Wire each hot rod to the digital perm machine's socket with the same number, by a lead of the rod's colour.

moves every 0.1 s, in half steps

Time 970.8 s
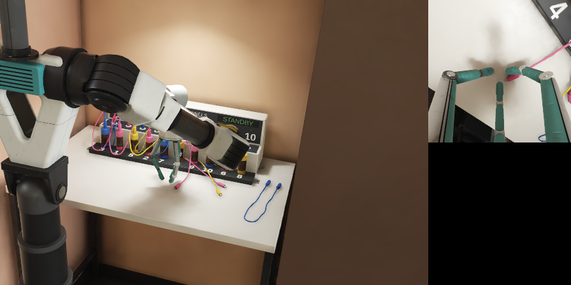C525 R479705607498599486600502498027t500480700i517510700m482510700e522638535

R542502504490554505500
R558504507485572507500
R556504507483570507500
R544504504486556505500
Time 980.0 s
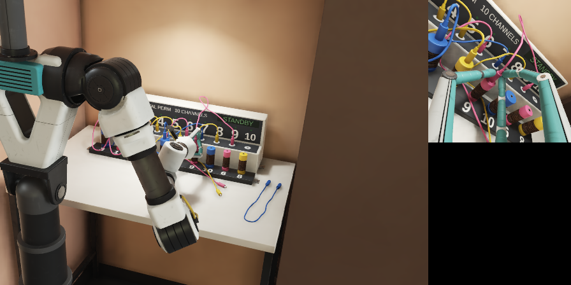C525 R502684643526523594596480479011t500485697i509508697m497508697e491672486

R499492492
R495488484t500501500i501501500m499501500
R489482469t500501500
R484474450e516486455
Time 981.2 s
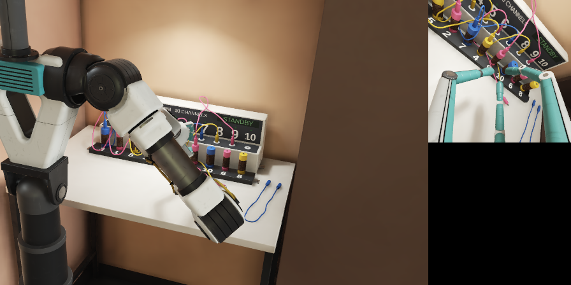C525 R493673610521559578598483486026t500481699i517510699m483510700e517653476

hold
R496498498
hold
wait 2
R500498500
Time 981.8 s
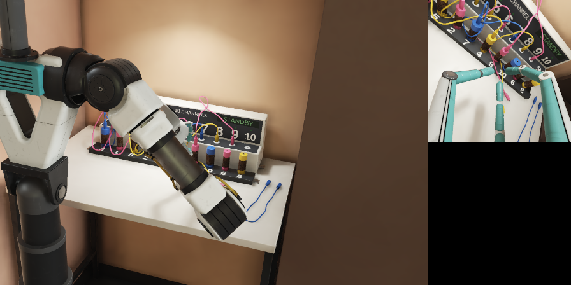C525 R492673609521562576598483487026t500481699i517510699m483510699e517653478

R506498503498498496500
R514500505497496490500e504496498
R519500510495494484500e500500502
R527502512494494479500e498504504
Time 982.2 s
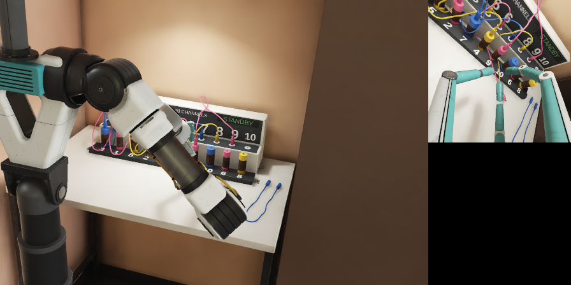C525 R495674610522562575597479489026t500481699i517510699m483510699e518653478

R533502515492492475500e499502506
R543502516490490471500e501500508
R549504518487486467500e499502512
R554504521483486462500e498506518
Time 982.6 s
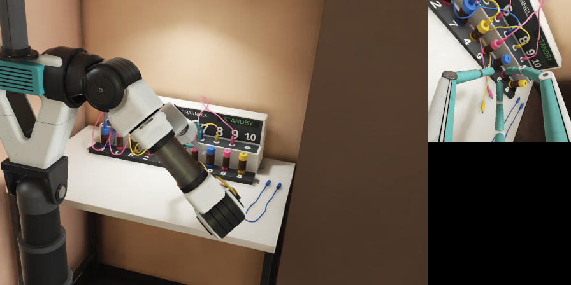C525 R503675613529562573592461498026t500481699i517510699m483510699e517654480

R560504521481484460500e498506520
R568502522478482456500e498506522
R574502522476480454500e498506522
R578502523472480453500e496508528
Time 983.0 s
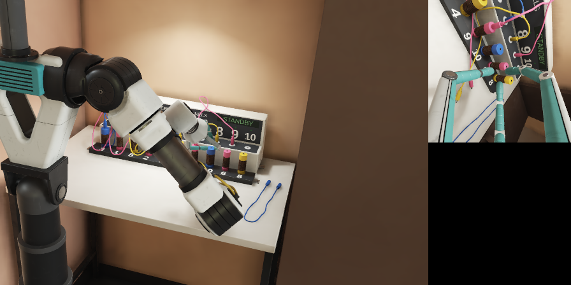C525 R516675617537563568579440513026t500481699i517510699m483510699e516655485

R582504521468478453500e496508528
R587502519464476451500e495506532
R589502516462474451500e497506532
R589502514458472452500e495506536
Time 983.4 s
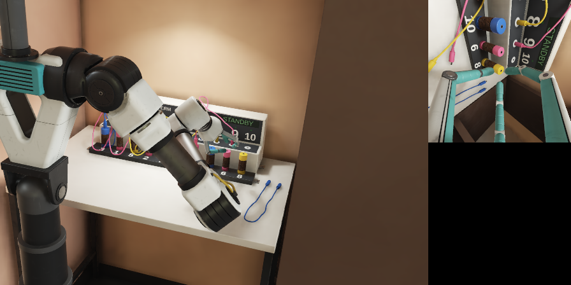C525 R531677620546565561556426537026t500481699i517510699m483510699e515657490

R589502512456472456500e495508538
R589500510453470458500e495506540
R588502508451468460500e494506542
R586504503449466461500e494504542
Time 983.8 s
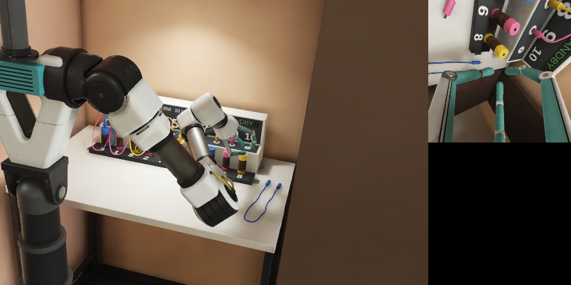C525 R547678621552568551529429565026t500481699i517510699m483510699e514658497

R584506501447464465500e492502543
R581506497444462469500e492502545
R575508496444460473500e492500547
R569510494444458477500e494500548
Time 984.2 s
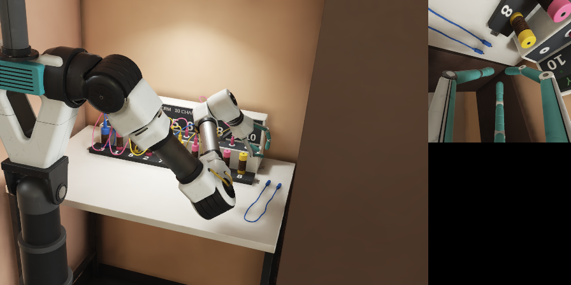C525 R560680620554573542504448585026t500481699i517510699m483510699e513658505

R563510493447458481500e494498546
R557512491447456483500e494498546
R549514490449454488500e492496543
R543516490451452490500e492494543
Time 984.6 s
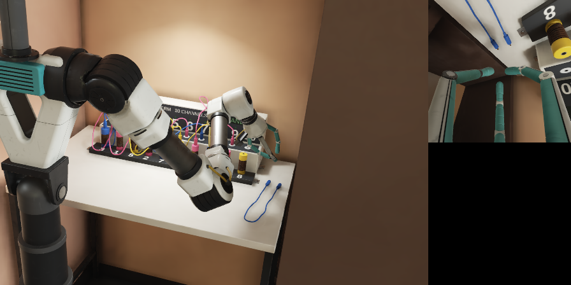C525 R571683618552580531474481595026t500481699i517510699m483510699e512658513

R537516491454452494500e494492544
R531516491458452496500e494492542
R525516492460452499500e494492542
R519516494464454501500e495492540
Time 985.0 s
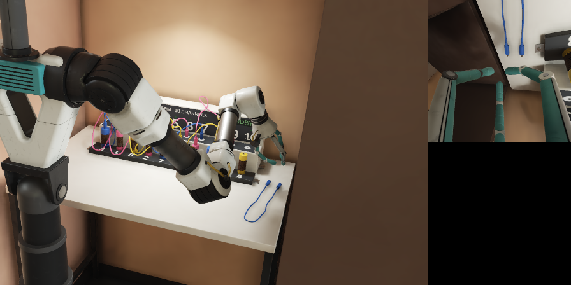C525 R577687616546586524448504585026t500481699i517510699m483510699e510657520

R512518495466454503500e495490540
R510514495470456503500e495490536
R506514495473458506500e497490534
R502514496477460506500e497490530
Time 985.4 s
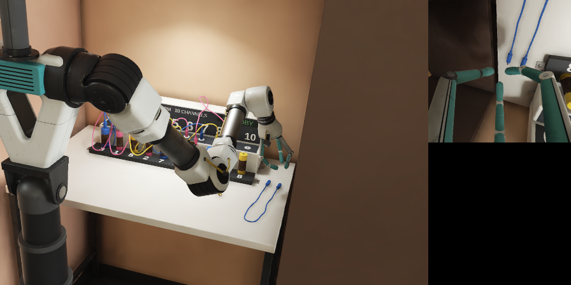C525 R578691616537591519428516568026t500481699i517510699m483510699e509656526

R498514498481462506500e498490528
R498510498484466505500e498490524
R496508498486470505500e498492522
R496508500488474503500e498492520
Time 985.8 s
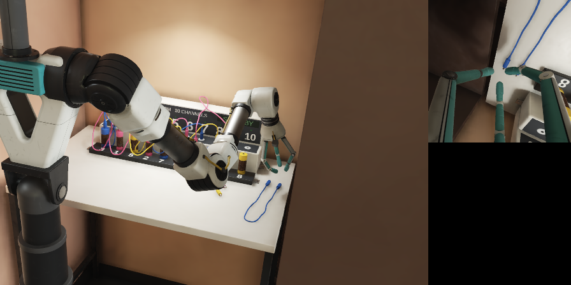C525 R578693615531594517416519550026t500481699i517510699m483510699e508655530

R496504500492478503500e499492516
R496504500494484503500
R496500498496490502500
R496498498498494502500
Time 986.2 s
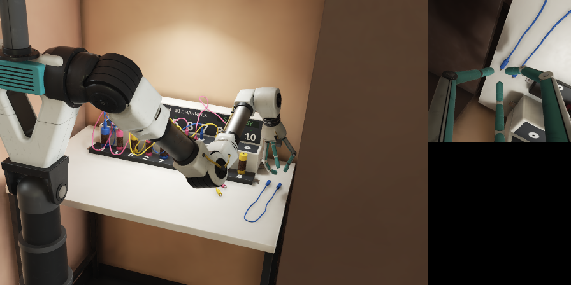C525 R577694616528595516411519542026t500481699i517510699m483510699e508654532

hold
hold
hold
R498508500
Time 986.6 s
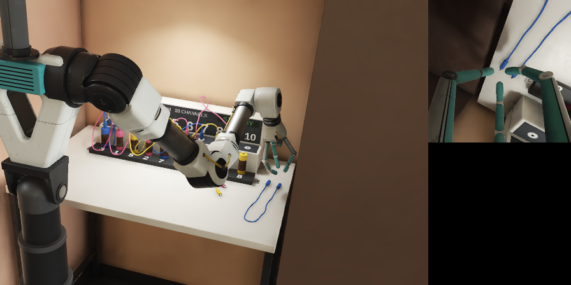C525 R577694615527595516411519541026t500481699i517510699m483510699e508654532

R498520500
R500542500
R500558500
R502568502e488510501
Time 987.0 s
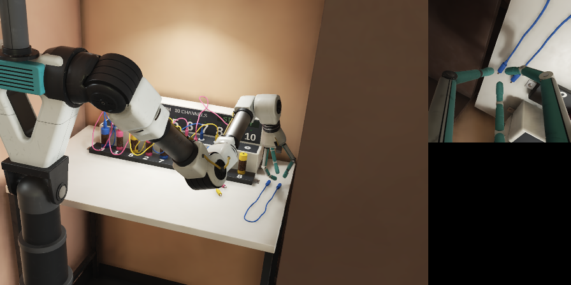C525 R578702616527595516411519541026t500481699i517510699m483510699e508655531

R500570500
R500564500
R498556500
R498542500
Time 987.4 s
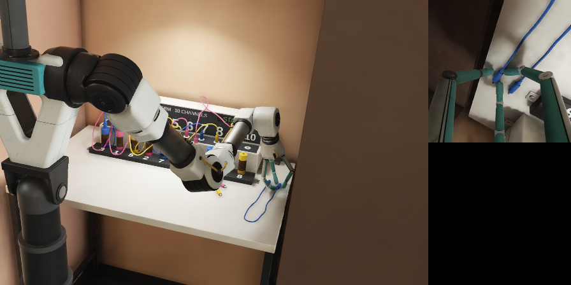C525 R578712616527595516411519541023t500481699i513507697m483510699e506657531

R496534498t500503500i501501502m502498500
R498530500t500505500i502502504m504497500
Rt500505500i504503505
Rt500499500i508506505
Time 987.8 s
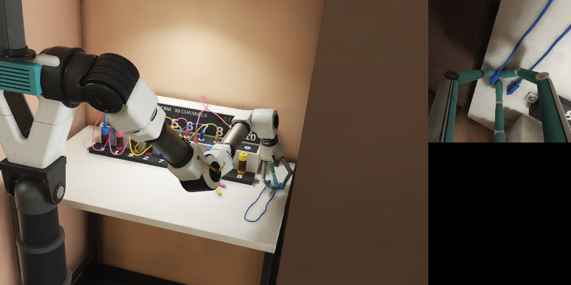C525 R578713616528594517411519541016t500483700i507503695m484508699e505657531

Rt500499500m504499501
hold
hold
hold
Rm504499500
